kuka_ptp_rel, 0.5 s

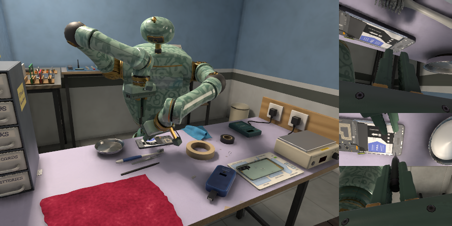R joints 144 20 -117 105 -85 85 -169, 507 -73 131, 0 -1 -100, 58 -81 1, 11. L joints 110 3 -105 52 -70 104 45, 551 -43 48, -55 -40 -74, 58 -82 1, 10. Torso joints 140. Base. Camera 1282 -34 419, -94 9 -34, 8 100 5

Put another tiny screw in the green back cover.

R: PTP_REL {A1 -1.63, A2 0.85, A3 -0.87, A4 2.37, A5 -1.73, A6 -2.40, A7 2.59}
R: GRIP(0.0)
L: PTP_REL {A1 0.03, A2 -0.15, A3 -0.06, A4 -0.43, A5 -0.05, A6 0.31, A7 -0.33}
